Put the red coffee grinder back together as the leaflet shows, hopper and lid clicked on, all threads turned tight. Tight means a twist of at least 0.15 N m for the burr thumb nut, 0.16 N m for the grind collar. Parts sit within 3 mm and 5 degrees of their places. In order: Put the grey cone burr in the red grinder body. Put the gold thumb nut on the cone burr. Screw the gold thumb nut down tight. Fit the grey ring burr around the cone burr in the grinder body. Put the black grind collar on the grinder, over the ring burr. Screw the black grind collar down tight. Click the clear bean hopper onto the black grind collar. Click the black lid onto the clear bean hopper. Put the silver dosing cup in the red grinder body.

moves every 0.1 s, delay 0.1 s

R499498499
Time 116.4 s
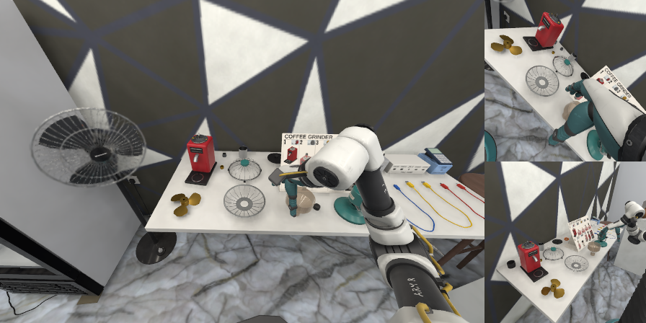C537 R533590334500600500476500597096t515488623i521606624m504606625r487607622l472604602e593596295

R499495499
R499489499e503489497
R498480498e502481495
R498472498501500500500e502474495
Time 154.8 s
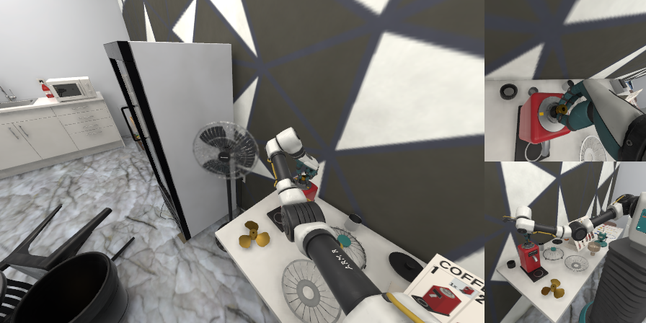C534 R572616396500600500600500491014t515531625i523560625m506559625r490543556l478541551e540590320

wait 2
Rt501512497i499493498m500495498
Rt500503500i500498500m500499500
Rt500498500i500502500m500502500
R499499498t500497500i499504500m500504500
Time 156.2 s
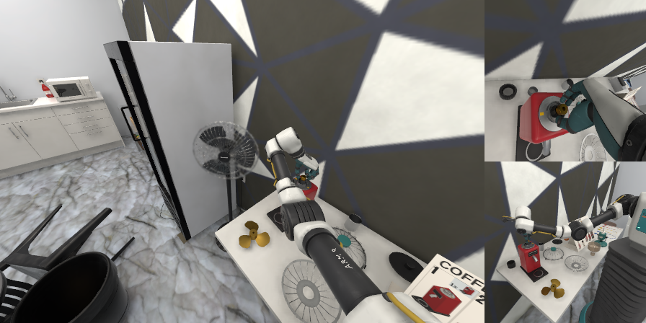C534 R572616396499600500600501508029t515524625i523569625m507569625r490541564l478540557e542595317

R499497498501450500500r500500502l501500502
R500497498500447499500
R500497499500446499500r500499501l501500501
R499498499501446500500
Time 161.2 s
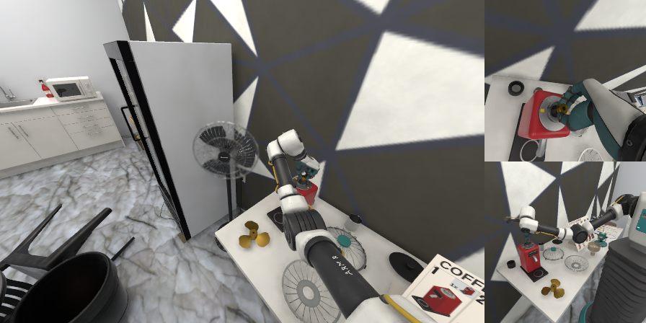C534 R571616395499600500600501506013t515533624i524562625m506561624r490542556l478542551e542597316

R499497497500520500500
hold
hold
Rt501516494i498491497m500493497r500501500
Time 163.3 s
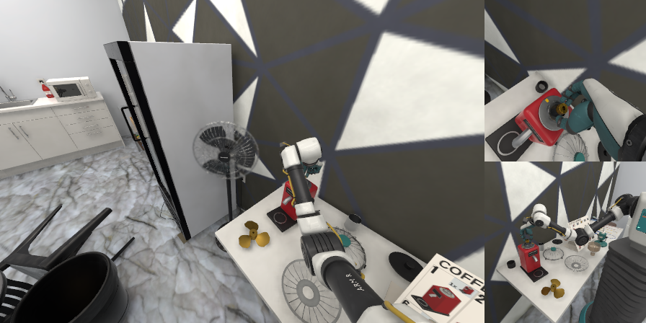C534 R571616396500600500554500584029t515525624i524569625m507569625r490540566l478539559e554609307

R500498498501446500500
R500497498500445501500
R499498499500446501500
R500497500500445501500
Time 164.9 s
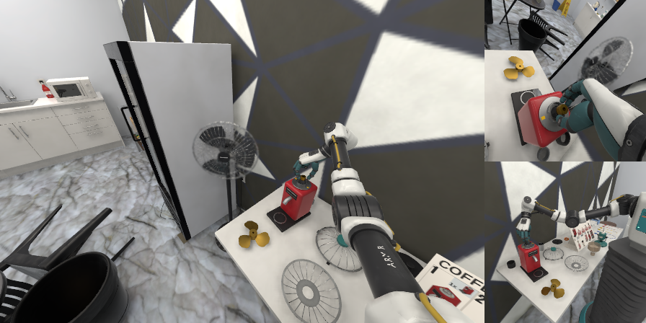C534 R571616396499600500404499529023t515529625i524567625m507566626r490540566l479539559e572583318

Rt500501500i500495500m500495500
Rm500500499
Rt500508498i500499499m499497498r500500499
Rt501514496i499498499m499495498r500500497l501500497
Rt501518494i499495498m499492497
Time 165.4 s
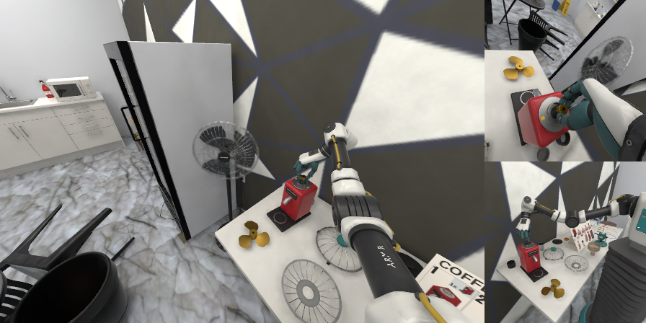C534 R572616396500600500404500529016t515532624i524563625m506563625r490540565l479539559e572583318

R499498498500507500500i499494498r500500497
R499499498500519500500i499493498m500492497r500500497l500500498
R499499497500530500500r500500497l500500498
R499498497500536500500t501516495r500500497l500501498
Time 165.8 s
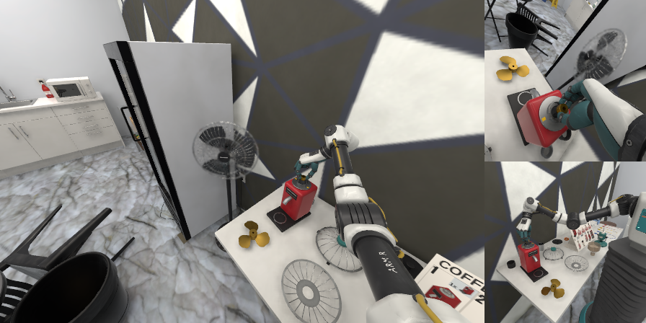C534 R572616396500600500413500550014t515534624i524563625m506563625r490540561l479539555e576591312

R499499498500543500500t502518494i498492498m500491497r500500497l501501498
R499499498500549500500t503521492i498490497m500489495l500501498
R499499498500553500500t502518493i498491497m500490496r500501498l500501498
R498499498500555500500t502520492i498490496m500489495
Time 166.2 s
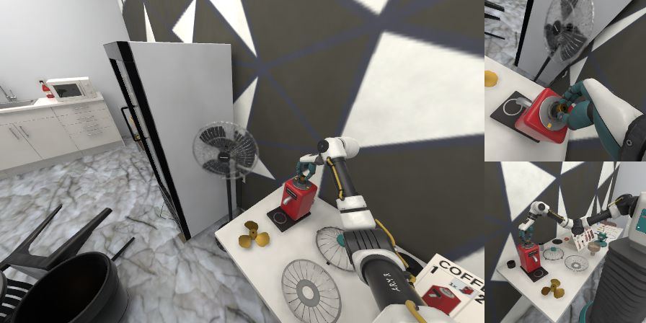C534 R571616396500600500460500592014t515534624i524563625m506563625r490540558l479541553e578603303

R498499499500555500500r500501498l500501498
R499499499500555500500r499501499
R499498499499556500500i498490497
R500498499499555500500r499502499
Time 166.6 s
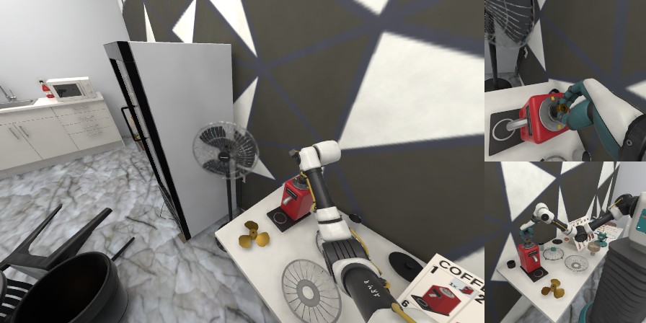C534 R571616396499600501535500594014t516534624i524563625m506563625r490541557l478542551e562610304

R500499499499555500500
R500499499499555500500
R500498498499556500500
R500498498499554499500
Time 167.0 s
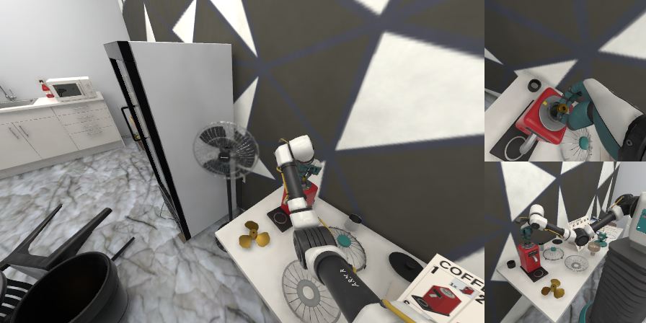C534 R571616396499600500586501552014t516534624i524563625m506562625r490543556l478542551e549606310

R501498498500548499500
R501498498500544500500
R501498497500532500500
R500498497500517500500
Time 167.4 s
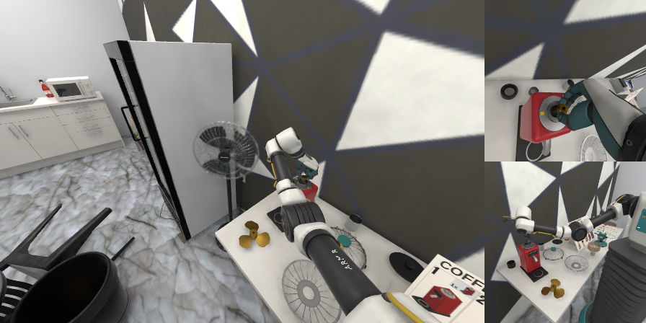C534 R572616396500600500599500485014t516533624i524562625m506562625r490543556l478542551e540588321

Rt500522492m500491497
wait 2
Rt499515495i499493498m499494498
Rt500505499i500498499m500498499
Rt500499500i500501500m500501500
Rt500497500i500504500m500504500
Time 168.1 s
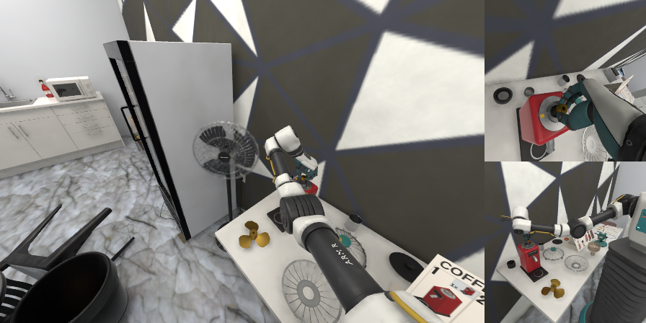C534 R571616395500600500598500481015t516533624i524563625m506562625r490543556l478542551e539587321

Rt499494500i499505500m500506500
Rt499494499i499506500r500499502l500499501
Ri500502500m500503500r500498506l500498505
Rt499498500r500499505l500499504
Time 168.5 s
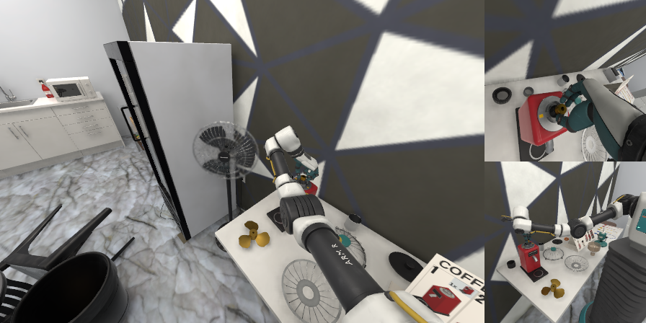C534 R571616395500600500598500481028t516526624i523569625m506568625r490542557l478541551e539587322

R500498499500496500500m500501500r501497504l501499506
R500498499500482500500r501498504
R500498498500467500500r500499503l501499504
R499499498501457500500
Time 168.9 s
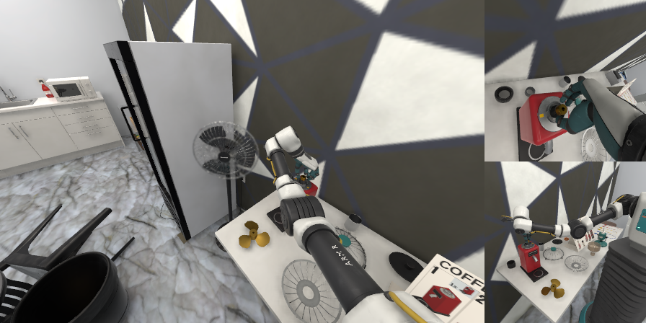C534 R572616396500600500600500496029t515525624i524568625m506569625r491539564l479539558e541594318

R499498498501451500500r500501501
R500498498500447500500r500501501
R500498498500446499500r500501501
R500498498501446499500
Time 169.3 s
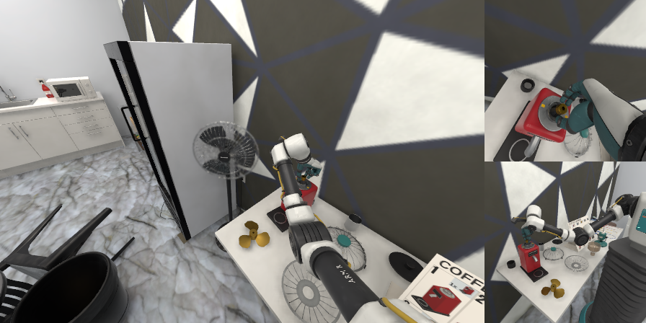C534 R572616396499600500579501561029t515525624i524568625m506569625r490540565l479539560e551608309

R499498498501446500500r500500501
R499498499500445500500i500500501
R500498499500445500500
R500498499500445501500
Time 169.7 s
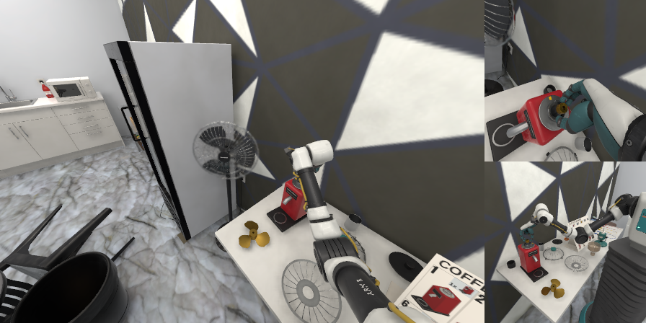C534 R572617395500600500525500597029t515525624i524568625m506569625r490540566l479539560e564610304

R500497499500445501500
R500497499500445501500
R500497499500448501500
R499497499500451501500
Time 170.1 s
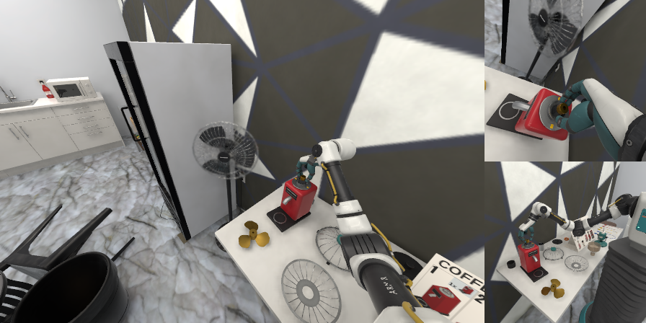C534 R571617396501600500451500587029t515525624i524568626m506569625r490540566l479539560e578602304

R499497500501457501500
R499498500501463501500
R500498498500469500500
R499497497500482500500
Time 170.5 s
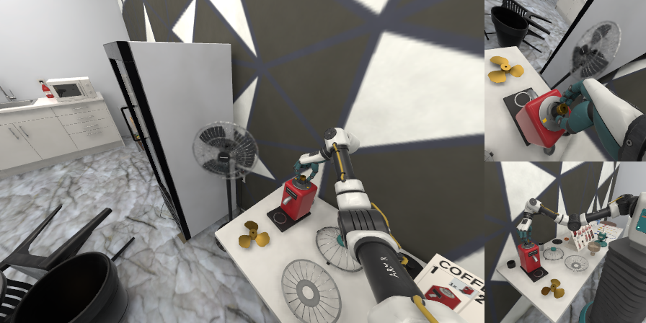C534 R572617396499600500410499544029t515525624i524568626m506569625r490540566l479539560e575589314

hold
hold
hold
Rt500502500i500496500m500498500
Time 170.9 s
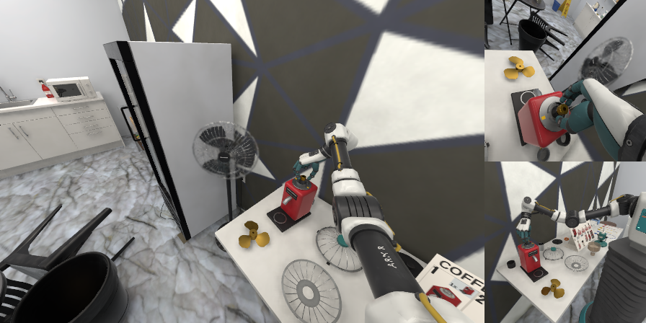C534 R572616395499600500404499529029t515525624i524568626m506569625r490540566l479539560e572583318

Rt500505500i500494500m500496500
Ri500493499m500496500
Rt500504500m500496500
R499498498t500504500i500499500m500495500
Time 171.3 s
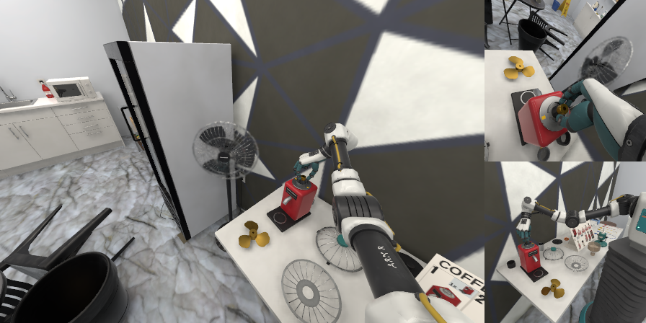C534 R572616396499600500404499529021t515528624i524564626m506566625r490540566l479539560e572583318

Rt500504500
Rt500504499i499497499m500498499r500500499
Rt501510497i498493498m500496498r500500497l500500497
Rt501512496i498492498m500494497l501500497
R500498498500509499500t501513496i499492498m499493497r500500497
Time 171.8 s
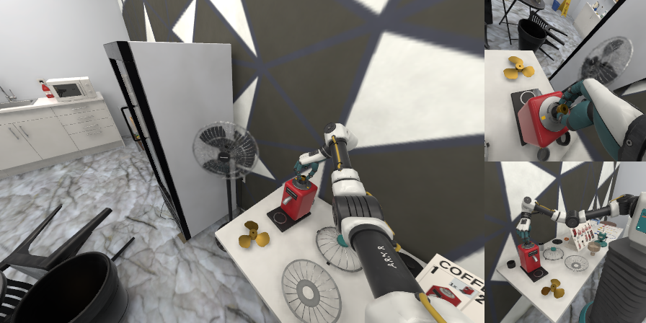C534 R572616396499600500404499529016t515532624i524562625m506563625r490540565l479539559e572583318

R500498499500522499500t501512496i499492497r500500497l501501497
R499498498500532500500r500500497
R499498498500538500500t501515495i498490497m500493497r500500497l500500498
R499498498500545500500t501517494i498490497m500492497r500500497l500500498
